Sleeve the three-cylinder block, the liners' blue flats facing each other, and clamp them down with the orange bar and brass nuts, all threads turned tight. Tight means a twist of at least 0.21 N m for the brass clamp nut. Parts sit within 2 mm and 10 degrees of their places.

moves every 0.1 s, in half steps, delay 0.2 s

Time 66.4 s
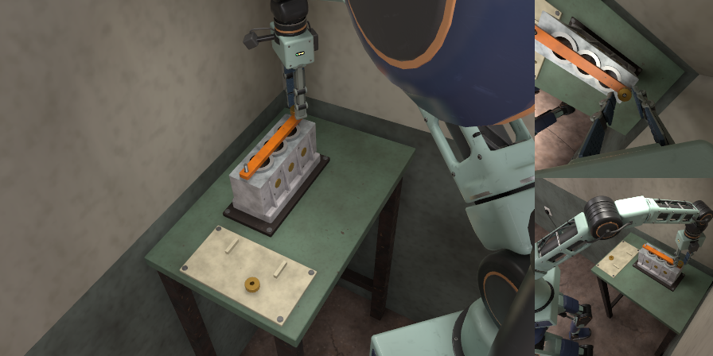C545 R496666474501600500460500592038e533575397

R500500500500390500500
R500500500500388500500
R500500500500388500500
R500500500498396501500
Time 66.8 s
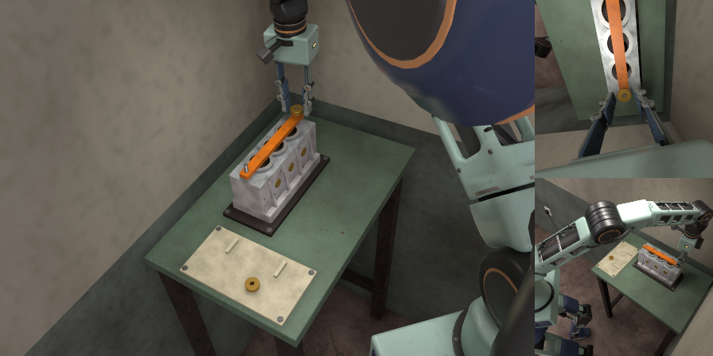C545 R496666474501600500406501533038e537576399

R500500500498432501500
R500500500500468500500
hold
R500500500
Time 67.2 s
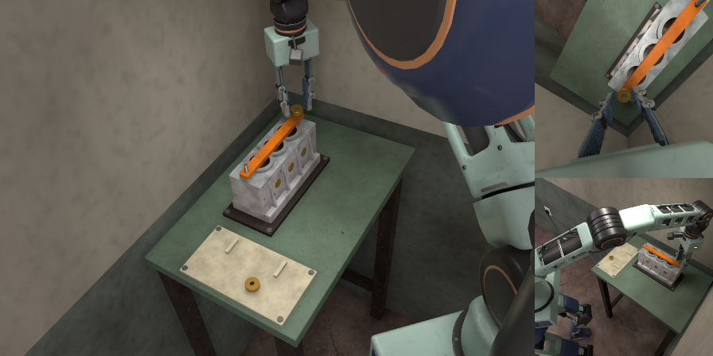C545 R496666474501600500407500464038e540577400

hold
R500500500500500500477
R500500500
hold
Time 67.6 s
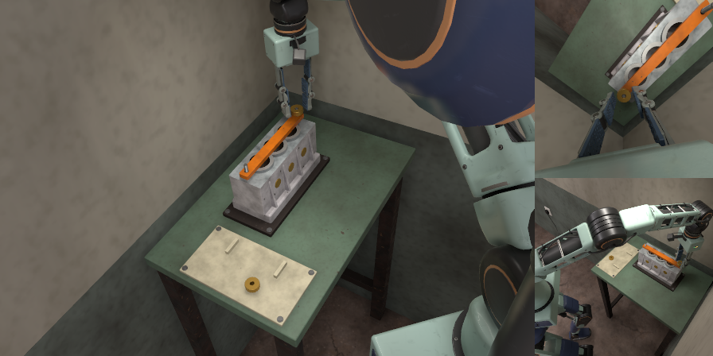C545 R496666474501600500409501460038e541577400

hold
hold
hold
hold
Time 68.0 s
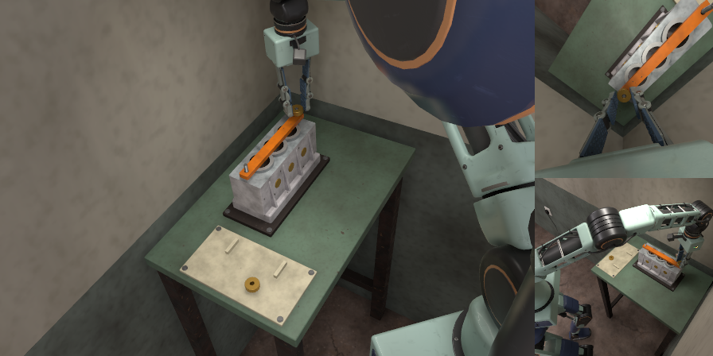C545 R496666474501600500409501459029e541577400

hold
R500502500500548500500
R500502500500594500500
R500502500500608500500
R500502500500610500500
R500502500500610500500
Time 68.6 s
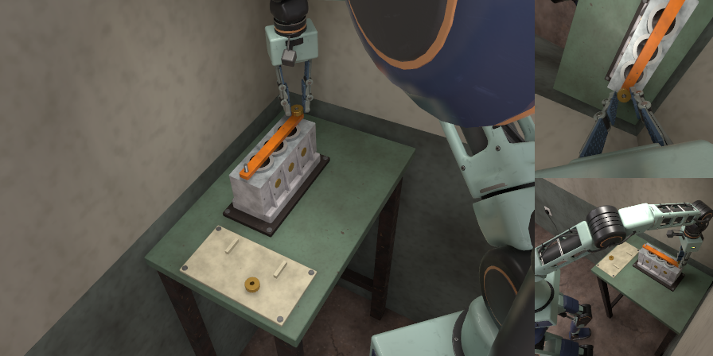C545 R496666474501600500400501492029e539576400

R502502499502612499500
R502502499502610499500
R502502499500610500500
R503502498500610500500
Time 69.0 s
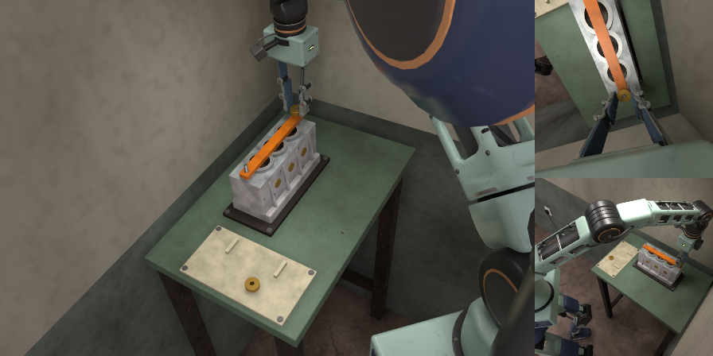C545 R496666474500600500427500569029e535575398

R503502498500612500500
R503502498499612498500
R503502498499610498500
R503502496499612498500
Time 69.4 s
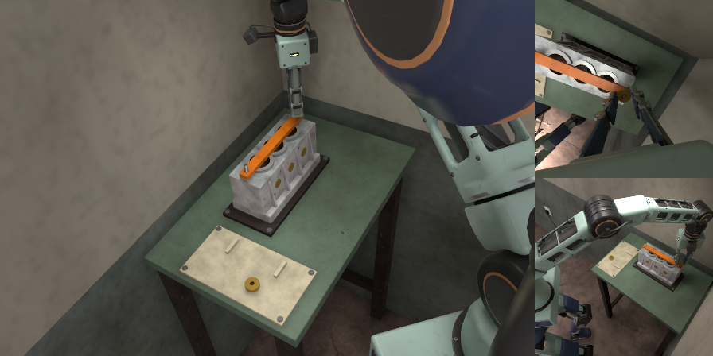C545 R496666474500600501502499600029e532574396

R504502495499612498500
R504502495499610498500
R504502495499610498500
R502502495500610500500
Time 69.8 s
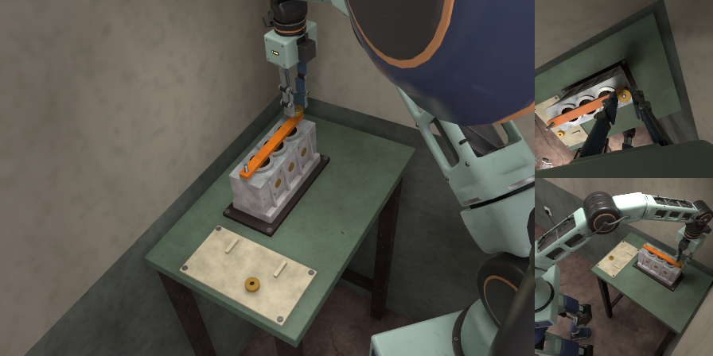C545 R496666474500600501576499565029e527574394

R502502495500610500500e474502490
R502502495497612499500
R502502495498612501500
R502502495498612501500
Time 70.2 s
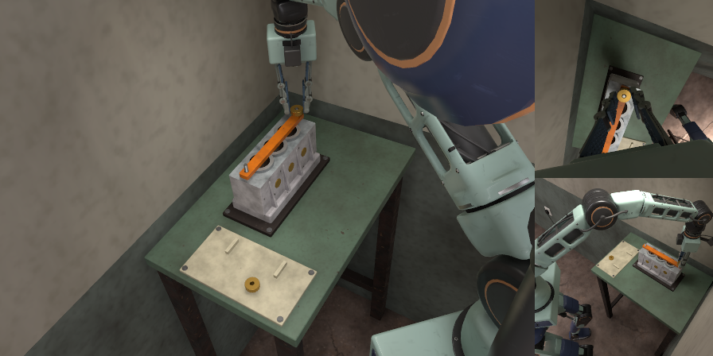C545 R496666474500600501599500489029e523574392

R500502496500610500500
R500502496499610498500
R500502496500612500500
R498502497500610500500
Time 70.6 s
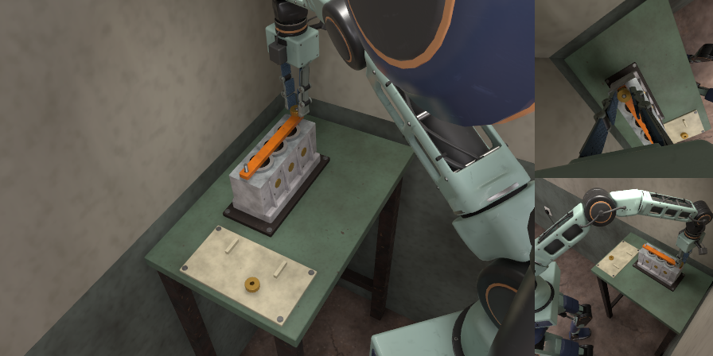C545 R496666474500600501558501419029e519576391

R498502497498610501500
R499502498500610500500
R499502498500610500500
R499502498500612500500
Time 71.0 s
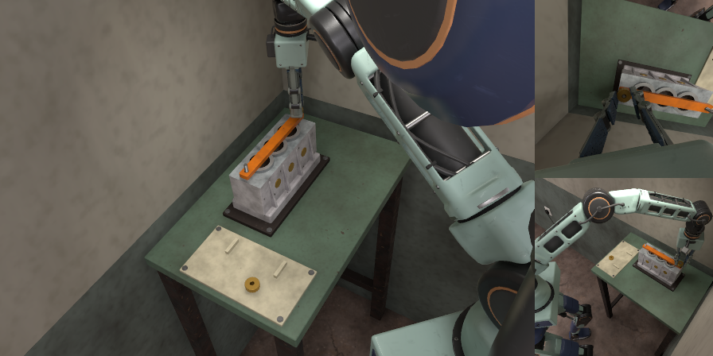C545 R496666474500600501479501402029e515577390

R500502500500604500510
R500502500500566500509
hold
hold
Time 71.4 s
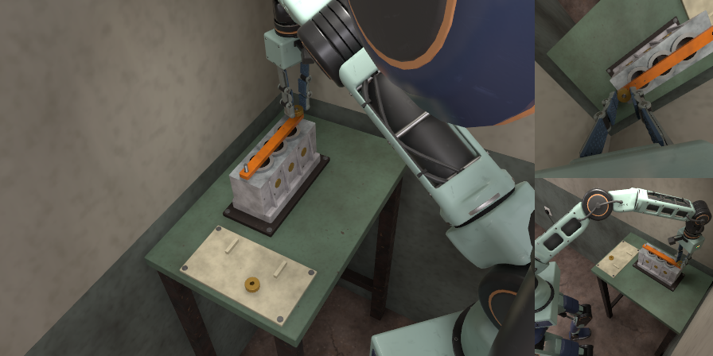C545 R496666474501600501414501448029e511579388

R500500500500492500500
R500500500500454500500
R500500500500412500500
R500500500498392501500e512496505
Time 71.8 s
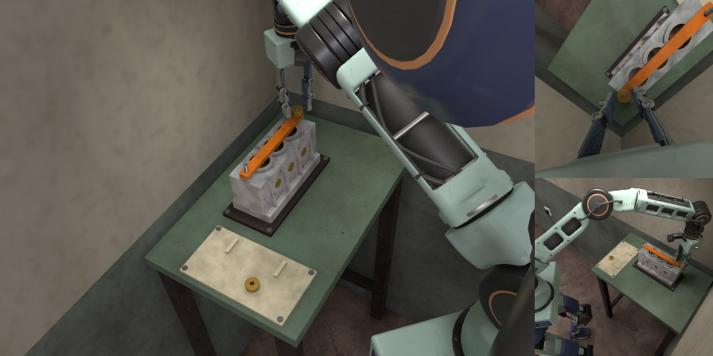C545 R496666474501600501410501456038e511579388

R500500500500390500500
R500500500500390500500
R500498500500388500500
R501500502500388500500
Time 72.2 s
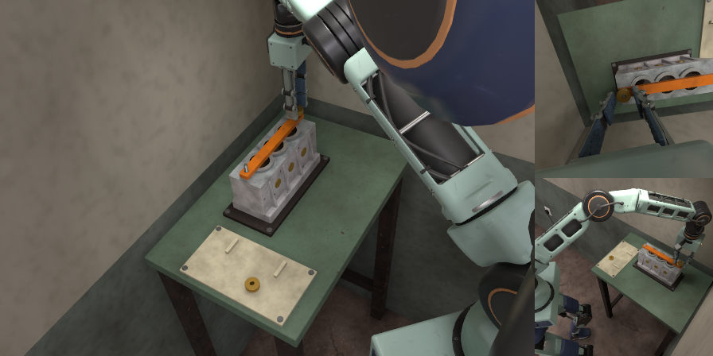C545 R496666474500600500463501407038e514578389

R500500500500390500500
R500500500500390500500
R500500500500390500500
R500500500499388498500
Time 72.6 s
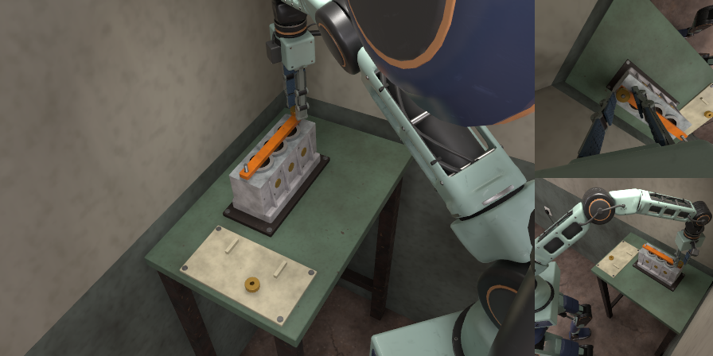C545 R496666474500600501545500410038e518576390

R500500500499388498500
R500500500498390501500
R500500500498390501500
R500500500500390500500
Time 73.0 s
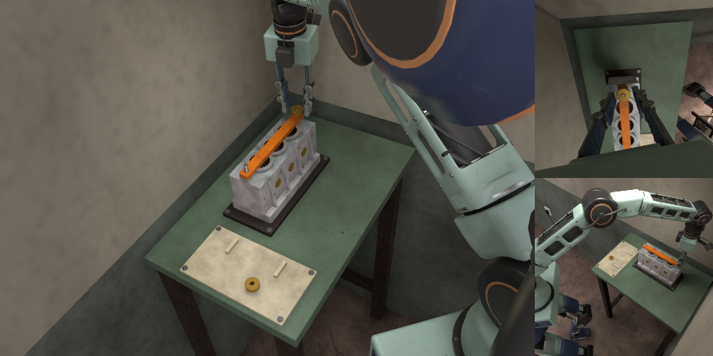C545 R496666474501600501596499473038e522575392

R499500498500390500500
R500500500500390500500
R500500500500390500500
R500500500500390500500
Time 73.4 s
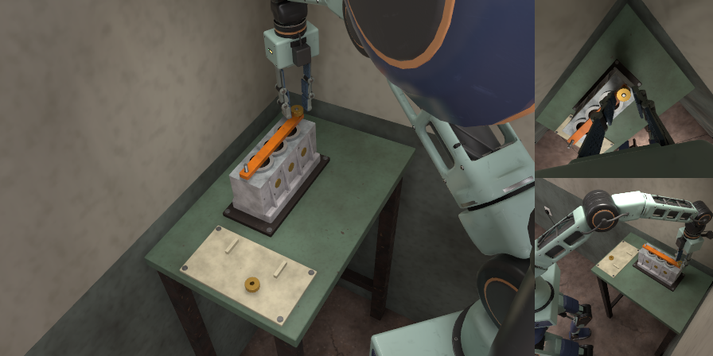C545 R496666474501600500585499553038e526574394

R500498500500390500500
R500500500500388500500
R500500500499388498500
R500500500499390498500
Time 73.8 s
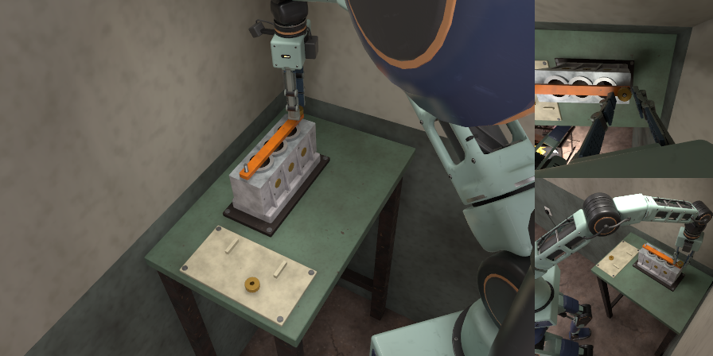C545 R496666474500600501518499598038e531574396

R500500500498390501500
R500500500498390501500
R500500500500388500500
R500500500500388500500
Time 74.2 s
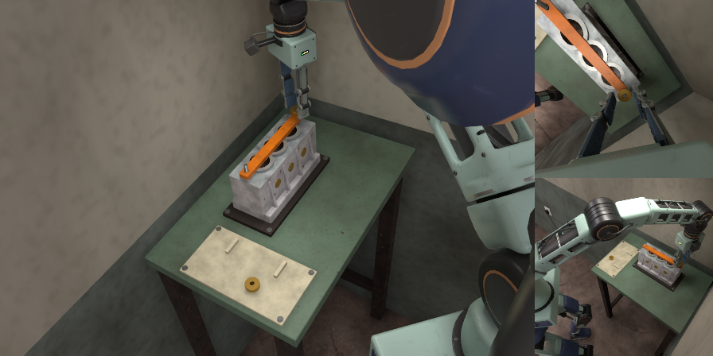C545 R496666474501600500439500579038e535575398

R500500500500390500500
R500500500500390500500
R500500500500396500500
R500500500500436500500
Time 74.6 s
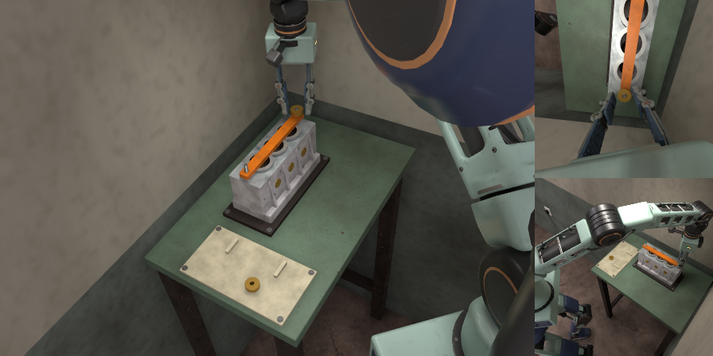C545 R496666474501600500400501508038e539576399

R500502500500476500500
hold
hold
R500500500498502501477
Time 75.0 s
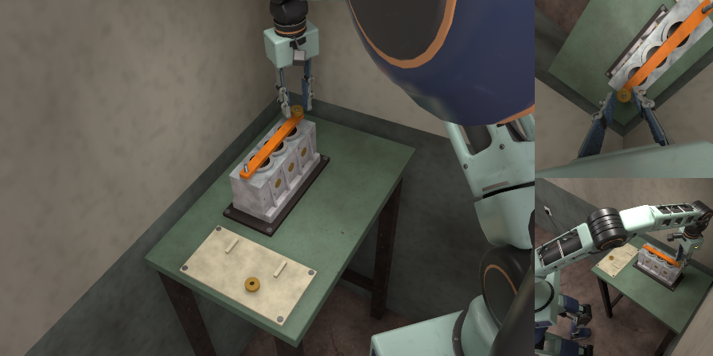C545 R496666474501600501409501459038e541577401

hold
hold
hold
hold
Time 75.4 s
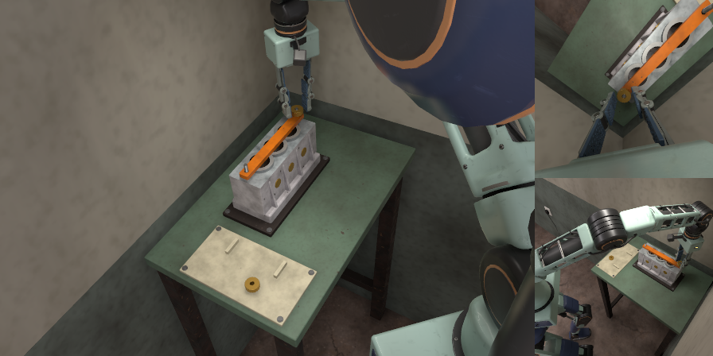C545 R496666474500600500409500459031e541577401

hold
hold
hold
R500500500500546500500
R500500500502592499500e478490489
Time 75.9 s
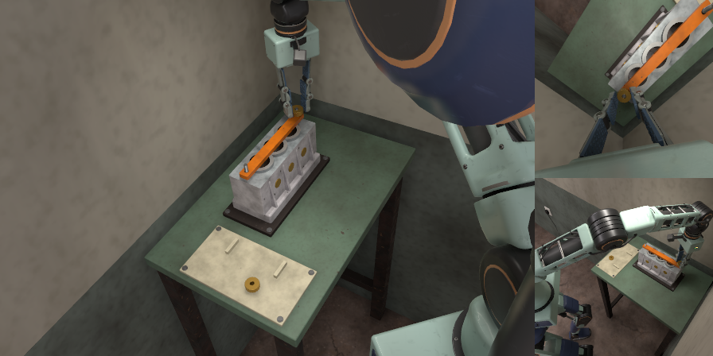C545 R496666474500600500409500459029e541577401

R500500500502610499500
R500500500500610500500
R500500500500610500500
R502500499500610500500
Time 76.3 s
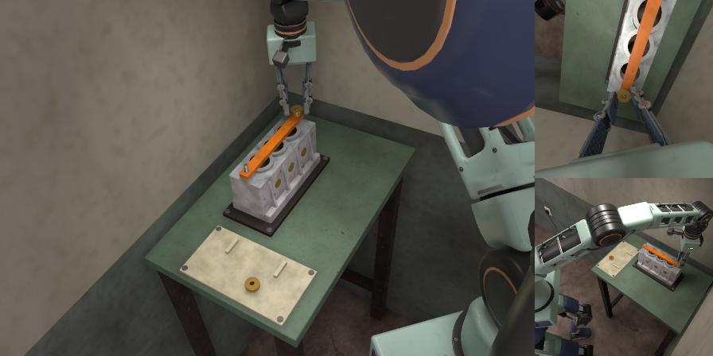C545 R496666474500600500401500513029e538576399

R502500499500612500500
R502500499499610498500
R502500499499610498500
R503500498500612500500
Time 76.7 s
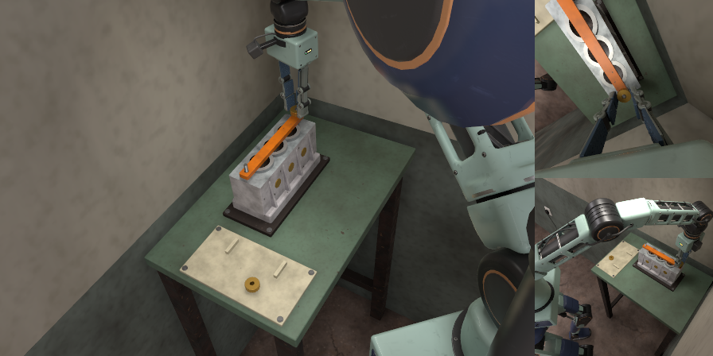C545 R496666474500600500443500582029e534575397

R503500498499612498500
R503500498499612498500
R503500496499612498500
R504500495499612498500
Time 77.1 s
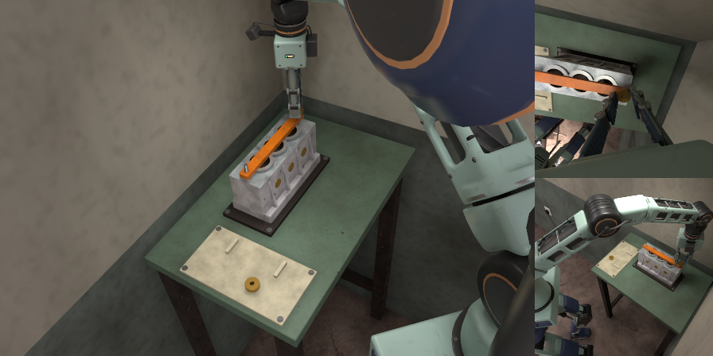C545 R496666474500600501522500598029e530575396

R504500495499610498500
R504500495499612498500
R502500495499612498500
R502500495499610498500
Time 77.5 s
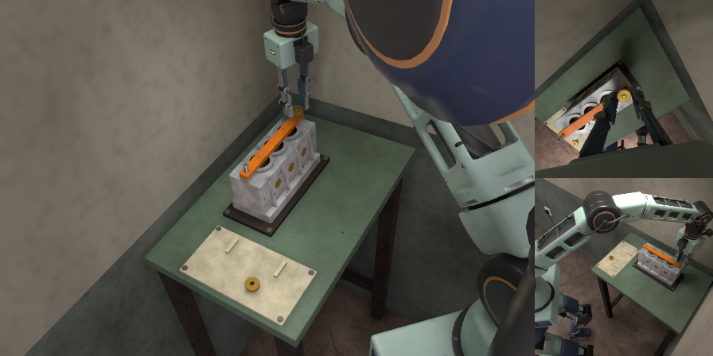C545 R496666474500600501587500549029e526575394

R502500495500610500500
R502500495500612500500
R502500495498612501500
R500500496498610501500
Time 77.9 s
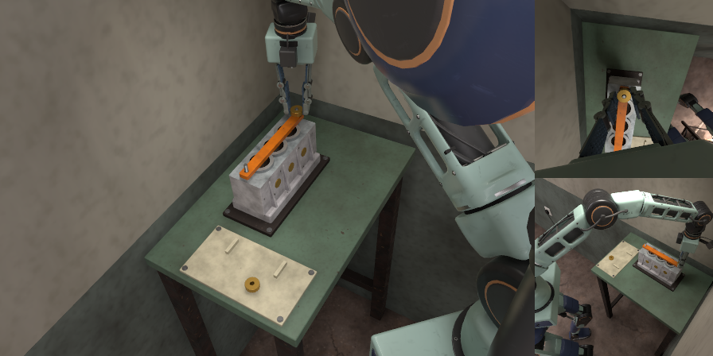C545 R496666474500600501595500469029e522575392

R500500496500610500500
R500502496500612500500
R498502497500612500500
R498502497500612500500e475512491
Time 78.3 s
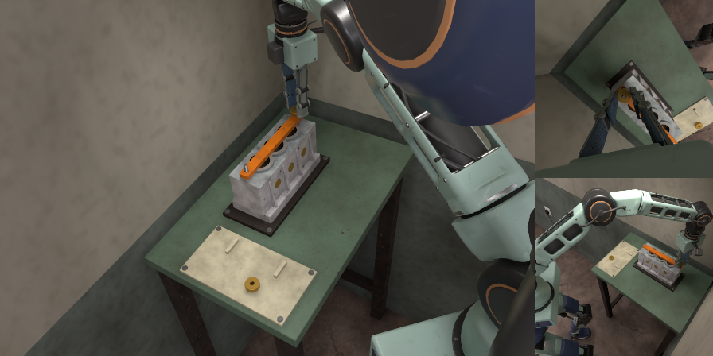C545 R496666474500600501541500409029e518576391

R499502498500612500500
R499502498500612500500
R499502498500610500500
R500502500500604500500
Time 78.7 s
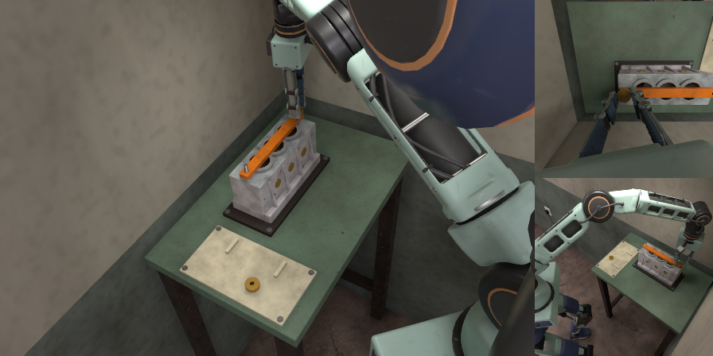C545 R496666474500600501459501409029e514578389

R500502500500568500500
R500502500500532500510
R500502500500510500509
hold
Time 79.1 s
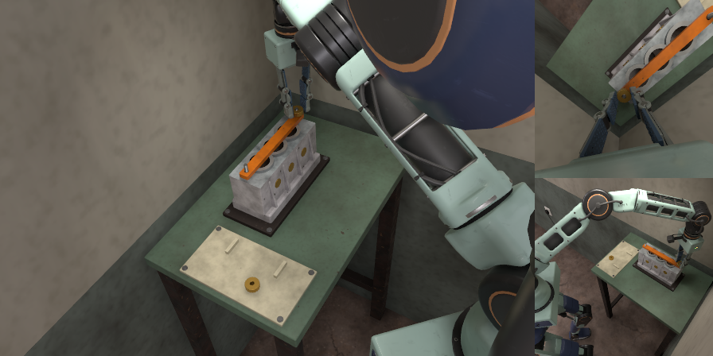C545 R496666474500600501410501457029e511580388

hold
R500498500500490500500
R500498500500452500500
R500498500500412500500
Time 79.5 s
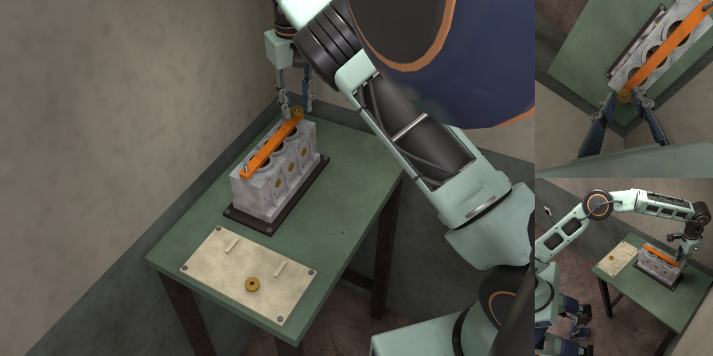C545 R496667474500600500408501461038e511580388

R501500502500394500500
R501500502500390500500
R500500500500390500500
R500500500500388500500
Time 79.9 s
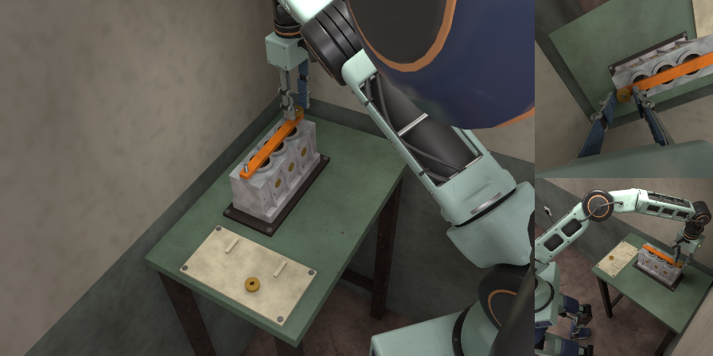C545 R496667474500600501442501418038e513579389

R500500500499388498500
R500500500499390498500
R499500498498390501500
R502500499498388501500e514494504
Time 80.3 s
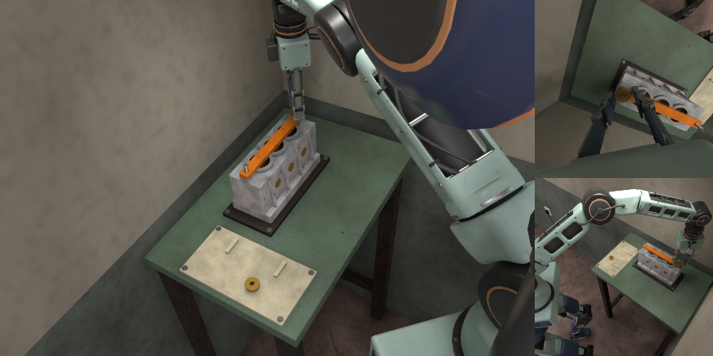C545 R496667474501600501522500402038e517577390

R500500500500390500500
R498500501500390500500
R500500500500390500500
R502500499498388501500
